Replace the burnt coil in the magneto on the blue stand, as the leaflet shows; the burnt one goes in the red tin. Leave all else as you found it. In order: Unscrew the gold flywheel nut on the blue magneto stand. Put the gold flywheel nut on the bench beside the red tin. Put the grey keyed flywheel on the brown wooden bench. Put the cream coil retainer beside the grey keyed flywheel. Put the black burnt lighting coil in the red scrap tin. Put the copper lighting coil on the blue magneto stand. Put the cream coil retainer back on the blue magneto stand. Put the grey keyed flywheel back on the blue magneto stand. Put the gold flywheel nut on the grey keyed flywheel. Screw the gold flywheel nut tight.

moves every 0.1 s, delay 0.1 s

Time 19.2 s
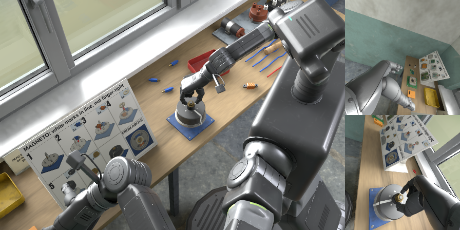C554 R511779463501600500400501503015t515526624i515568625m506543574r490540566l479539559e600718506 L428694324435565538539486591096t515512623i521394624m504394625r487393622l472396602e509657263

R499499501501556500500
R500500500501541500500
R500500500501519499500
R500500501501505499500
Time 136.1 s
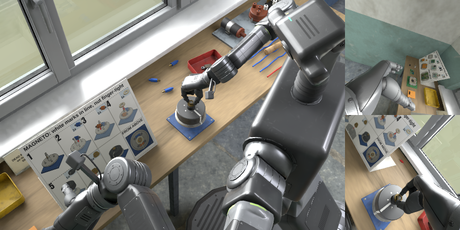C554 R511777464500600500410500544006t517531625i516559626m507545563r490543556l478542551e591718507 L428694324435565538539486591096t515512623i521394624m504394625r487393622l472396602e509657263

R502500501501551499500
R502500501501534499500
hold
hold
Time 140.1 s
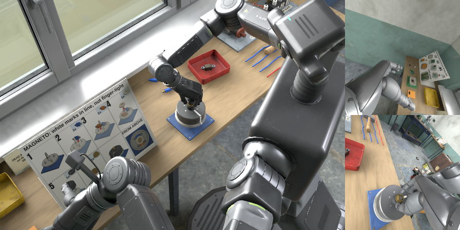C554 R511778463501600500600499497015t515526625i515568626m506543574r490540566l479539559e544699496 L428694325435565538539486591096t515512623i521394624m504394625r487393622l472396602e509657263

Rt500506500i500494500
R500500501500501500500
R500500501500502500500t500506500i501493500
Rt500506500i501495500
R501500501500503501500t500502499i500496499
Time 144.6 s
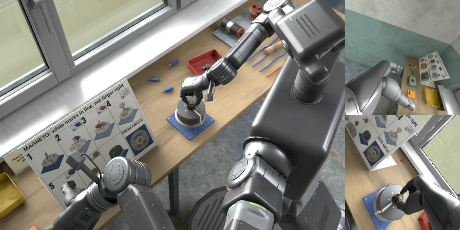C554 R511778463500600501403500526012t515527625i516565626m506545563r490543556l478541551e590710509 L428694324435565538539486591096t515512623i521394624m504394625r487393622l472396602e509657263

R500499501499458501500i500501500m500499508r500499506l500499503e502471507
R500499500499463500500t500501500m500500506
R499498501498469500500i499499501m500500502r500500504l501500502
R499499501498474500500m500500502e480472502
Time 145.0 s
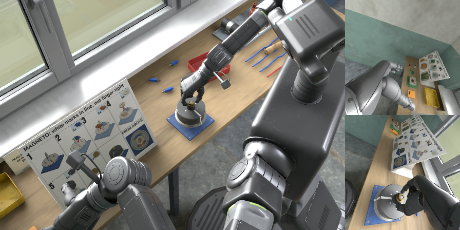C554 R511778463500600501407501464015t515525625i516568625m506543572r490540563l478540556e592698513 L428694324435565538539486591096t515512623i521394624m504394625r487393622l472396602e509657263

R499499502499476500500r500500502
R499499502500476500500l500500502
R500500501500473500500e495508499
R501500500500469500500e500524498
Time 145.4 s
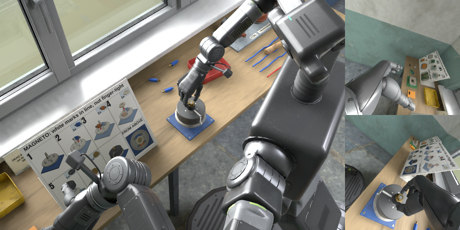C554 R510778463500600500426500432015t515526624i515568626m507543573r490540566l479539558e584689513 L428694324435565538539486591096t515512623i521394624m504394625r487393622l472396602e509657263

R501499500499467500500l500500501
R500499500499462500500
R499499500500454500500
R500500500500448500500
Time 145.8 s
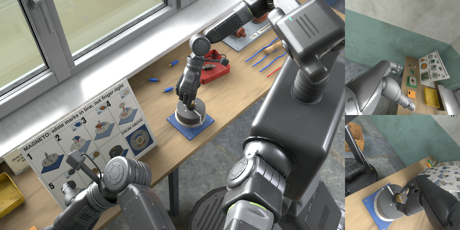C554 R511778463500600500466500406014t515526624i515568626m507543574r490541566l478539559e581697512 L428694325435565538539486591096t515512623i521394624m504394625r487393622l472396602e509657263

R500500500500447500500
R500500500500447500500e455502483
R500500501500446500500
R500500502501447500500e458497480
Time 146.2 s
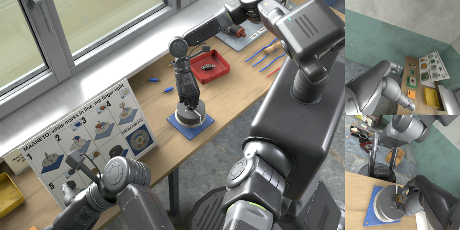C554 R511778463500600499541499409014t515526624i515568626m507543574r490541566l478539559e564700506 L427694324435565538539486591096t515512623i521394624m504394625r487393622l472396602e509657263

R500500501501446500500
R499499501501446500500e464489479
R500500501501447500500
R500500502502458500500e480491486
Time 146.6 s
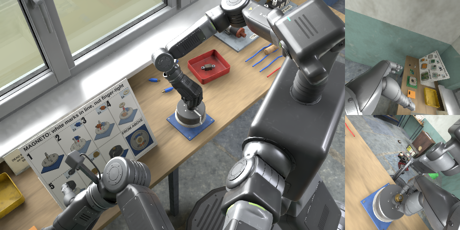C554 R511778463500600498594499465014t515526624i515568626m507543574r490541566l478539559e548699498 L427694324435565538539486591096t515512623i521394624m504394625r487393622l472396602e509657263

R501500502501479500500
hold
hold
hold
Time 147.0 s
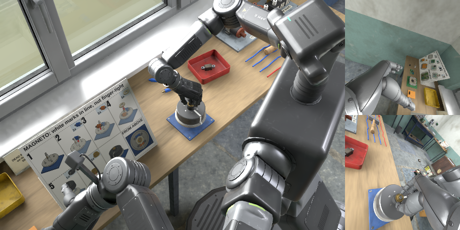C554 R510778463501600499600499502014t515526624i515568626m507543574r490541566l478539559e542696495 L427694324435565538539486591096t515512623i521394624m504394625r487393622l472396602e509657263

hold
Rt500503500i500495499
R500500500500501501500t500505500i500493500
hold
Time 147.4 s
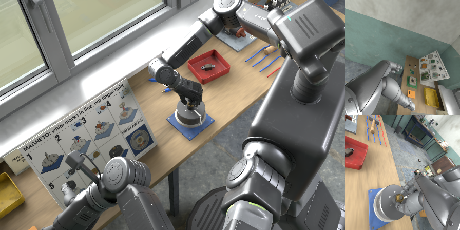C554 R510778463501600500600499502014t515526624i515567626m507543574r490541566l478539559e542696495 L427694324435565538539486591096t515512623i521394624m504394625r487393622l472396602e509657263

R501499501500502500500t500504500i500499500
R500500501500503500500t500504500i500500499
R500500501500507500500t500501500i501495499
R501500501500522500500t501506498i502489497m500500499r500500499l501500499e508501506
